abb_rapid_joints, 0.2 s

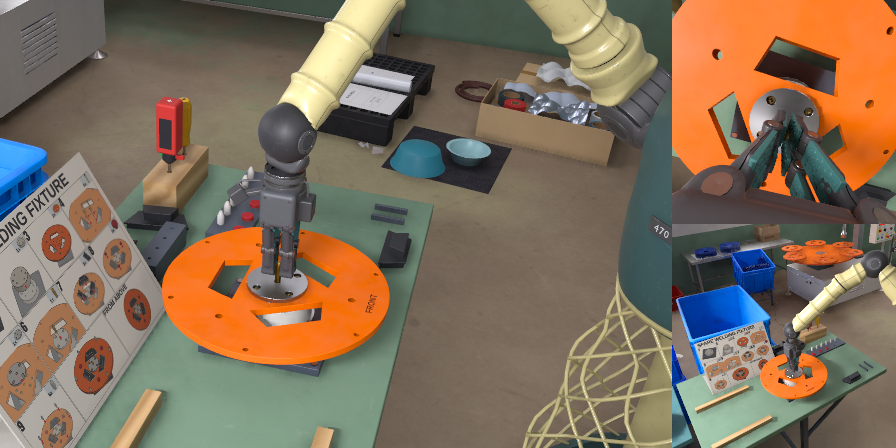R joints 138 15 13 98 -28 -45 59, 784 -239 131, 0 0 -100, -63 -77 0, 6. Torso joints 578. Base. Camera 1308 813 911, -44 -74 -51, -88 46 9
MoveAbsJ [137.8,15.1,12.7,97.5,-27.9,-45.3,59.3], vmax, fine, tool0;
g_MoveTo 5.8;
Set_torso [578.2];
Set_base [0.0,0.0,0.0];

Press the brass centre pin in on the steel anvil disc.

MoveAbsJ [137.4,15.0,12.5,97.5,-28.0,-44.6,59.3], vmax, fine, tool0;
g_MoveTo 0.0;
